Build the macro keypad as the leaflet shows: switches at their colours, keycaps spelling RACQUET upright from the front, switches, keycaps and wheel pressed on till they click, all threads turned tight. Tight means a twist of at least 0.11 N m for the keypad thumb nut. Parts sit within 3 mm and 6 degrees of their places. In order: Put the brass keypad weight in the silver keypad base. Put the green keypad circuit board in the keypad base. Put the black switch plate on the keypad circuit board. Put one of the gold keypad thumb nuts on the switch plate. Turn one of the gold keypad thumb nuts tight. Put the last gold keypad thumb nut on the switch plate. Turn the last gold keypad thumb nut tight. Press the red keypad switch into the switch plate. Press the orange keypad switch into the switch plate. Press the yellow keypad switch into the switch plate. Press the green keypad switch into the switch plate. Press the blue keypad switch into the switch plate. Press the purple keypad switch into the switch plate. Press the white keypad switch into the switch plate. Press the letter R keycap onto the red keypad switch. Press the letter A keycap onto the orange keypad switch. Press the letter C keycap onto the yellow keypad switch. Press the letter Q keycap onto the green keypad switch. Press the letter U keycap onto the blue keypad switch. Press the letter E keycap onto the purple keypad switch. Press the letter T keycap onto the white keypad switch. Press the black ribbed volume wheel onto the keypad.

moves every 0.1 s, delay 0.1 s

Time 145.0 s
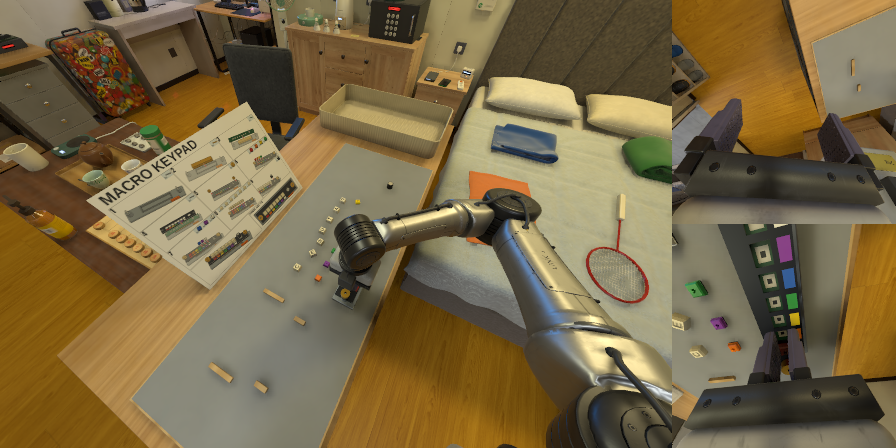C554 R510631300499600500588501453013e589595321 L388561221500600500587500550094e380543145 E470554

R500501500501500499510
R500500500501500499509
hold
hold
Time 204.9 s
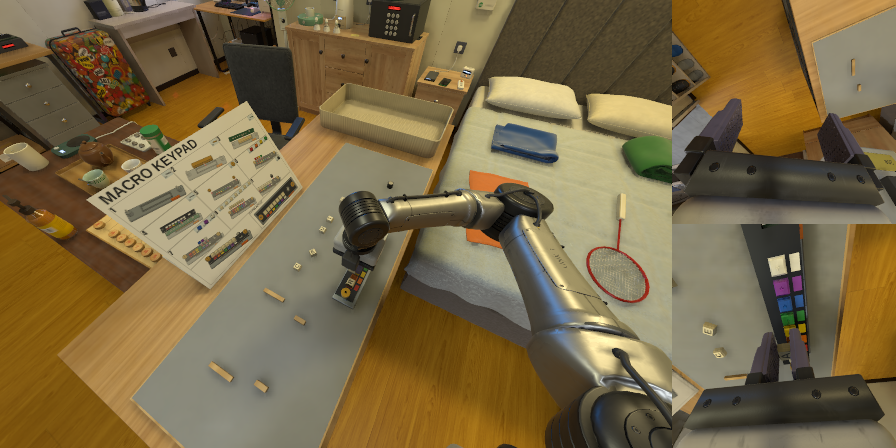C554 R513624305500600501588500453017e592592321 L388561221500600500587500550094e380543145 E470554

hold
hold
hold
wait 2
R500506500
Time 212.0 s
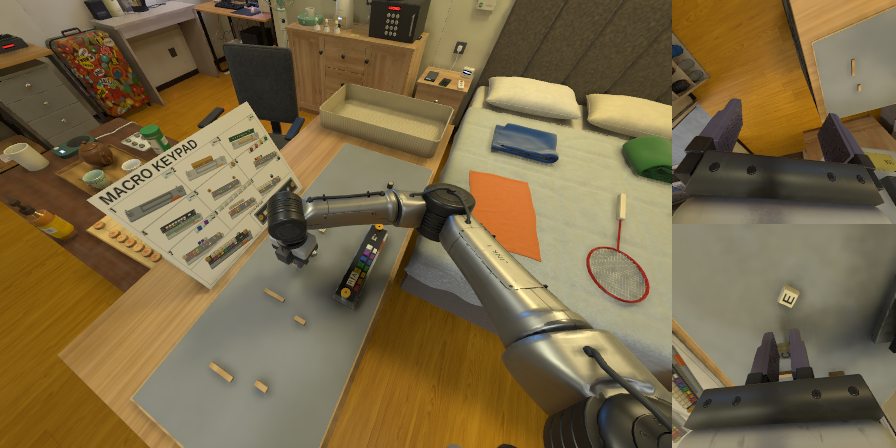C554 R477628315500600500588500453016e559590325 L388561221500600500587500550094e380543145 E470554

R540490493
R548499491
R549501491
R547501492
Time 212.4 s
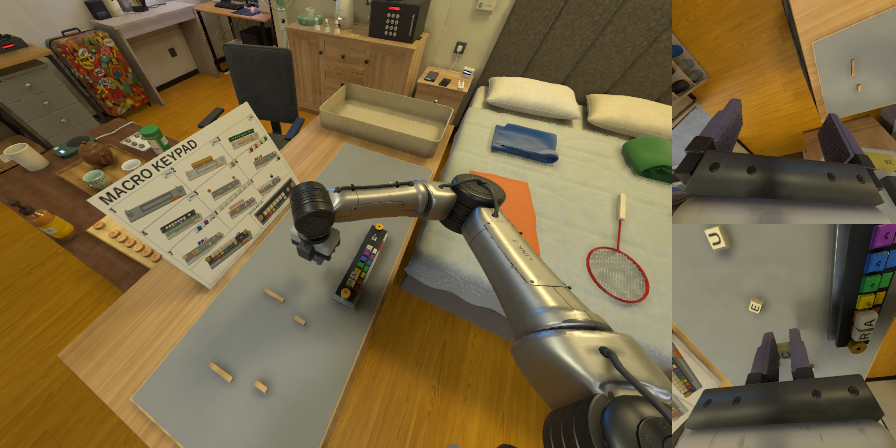C554 R495624312500600500588500453016e577589325 L388561221500600500587500550094e380543145 E470554

R544501492
R536501493
R527501495
R515501498
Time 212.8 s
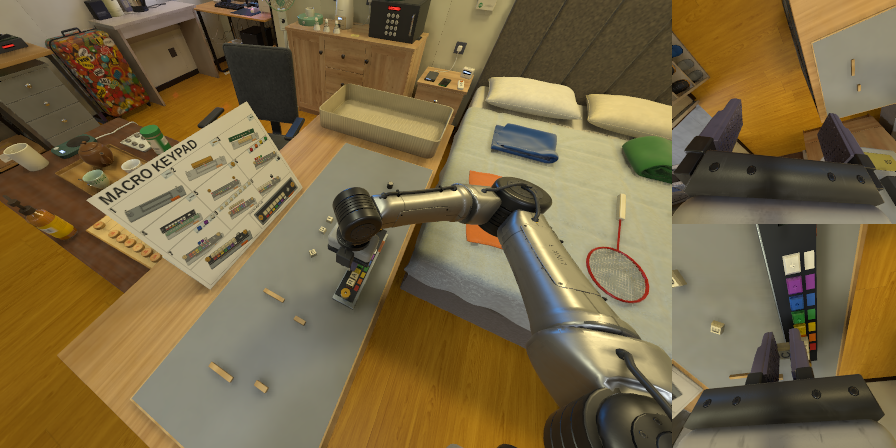C554 R512624309500600500588500453016e593588322 L388561221500600500587500550094e380543145 E470554

hold
R501500500
hold
hold
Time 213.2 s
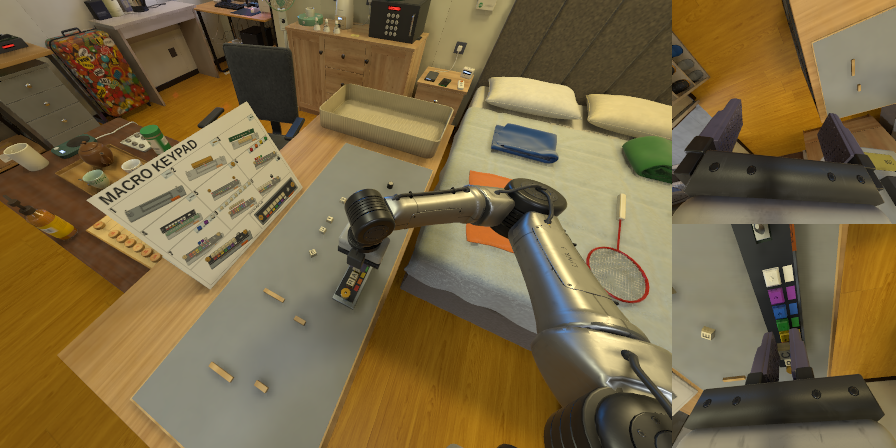C554 R515624308500600500588500453016e595588321 L388561221500600500587500550094e380543145 E470554

hold
hold
R499506500
R500512500
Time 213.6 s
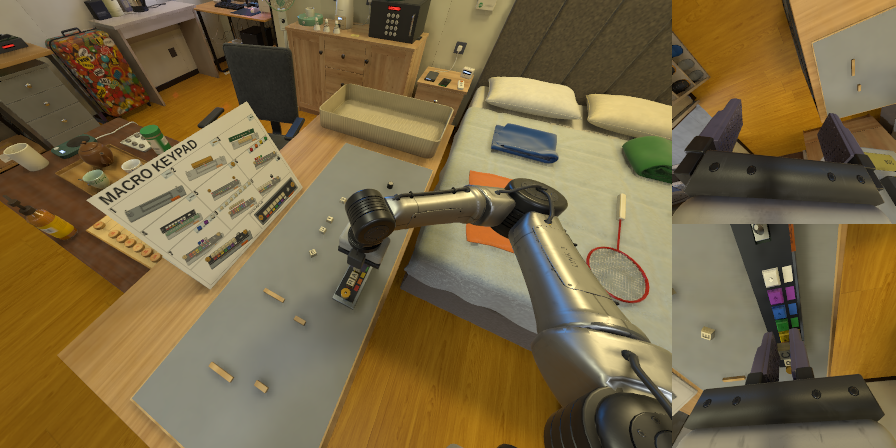C554 R515625308500600500588500453016e595589321 L388561221500600500587500550094e380543145 E470554

R500512500
R500508500
hold
R500502500
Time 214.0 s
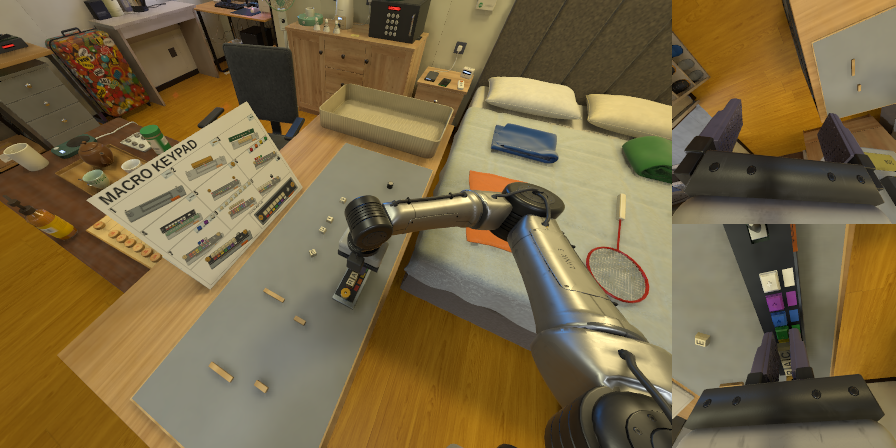C554 R515628308500600500588500453016e595590320 L388561221500600500587500550094e380543145 E470554

hold
hold
R500505500
R500508500
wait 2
R500504500
R500501500501500500510
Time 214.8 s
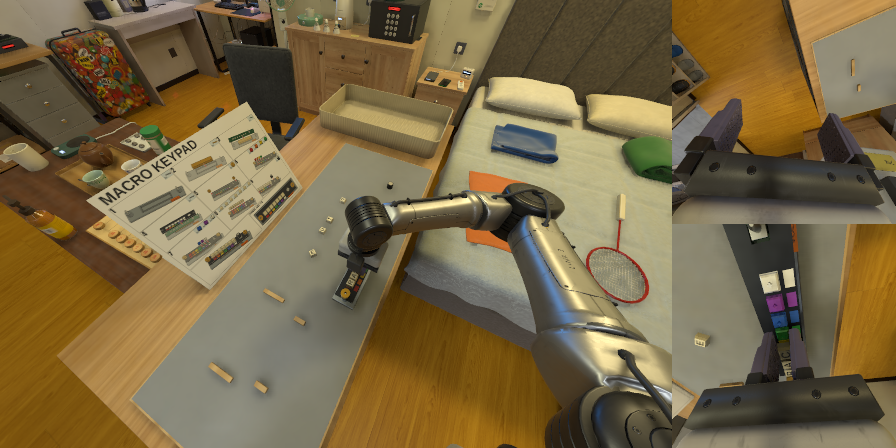C554 R515629309500600499588500453016e595591320 L388561221500600500587500550094e380543145 E470554

R500500500501500500509
hold
hold
hold
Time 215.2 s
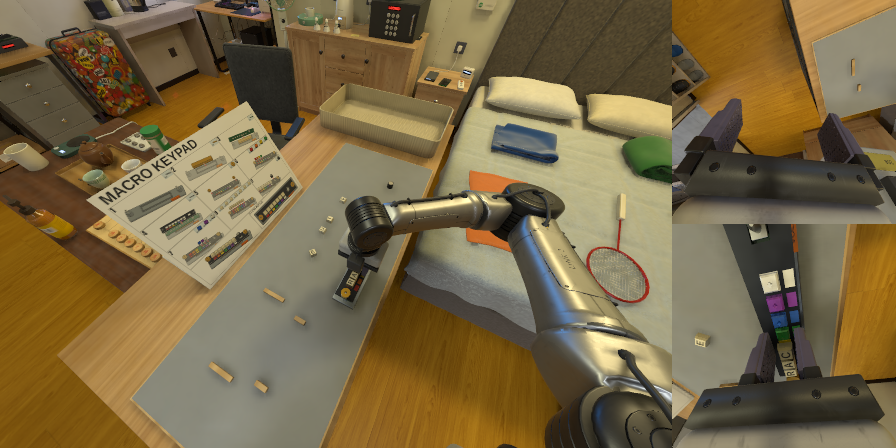C554 R515629309500600500588500453025e596590320 L388561221500600500587500550094e380543145 E470554

hold
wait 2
R500490502
R499480507
R497482522
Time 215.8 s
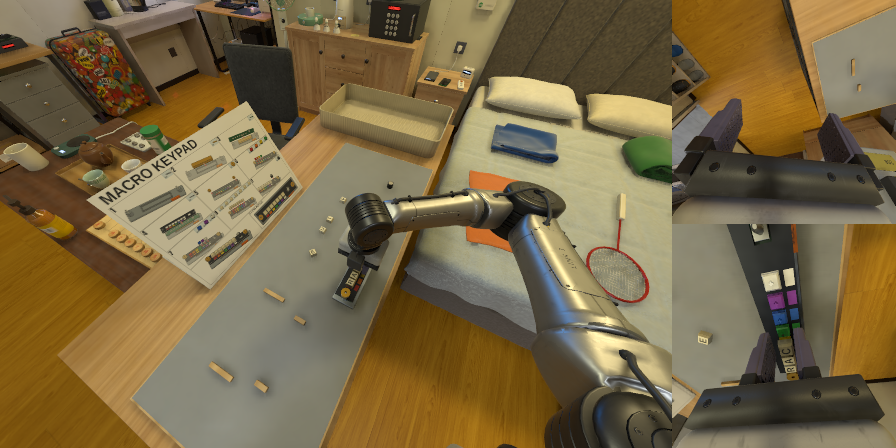C554 R515624310500600500588500453025e595588321 L388561221500600500587500550094e380543145 E470554

R496490537e498491502
R495497545500501500500e498493502
R494501548e494495503
R494503548500501500500
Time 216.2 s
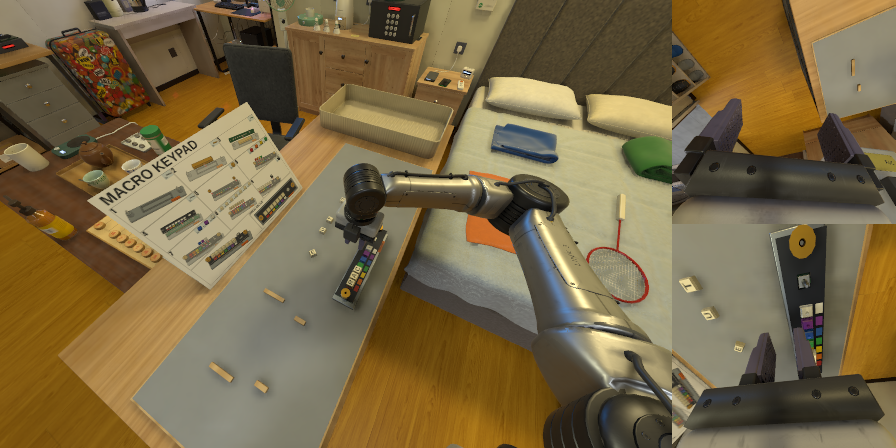C554 R513622328500600500588500452025e594586322 L388561221500600500587500550094e380543145 E470554

R494503549
R494502549
R494502549501501500500
R494503549
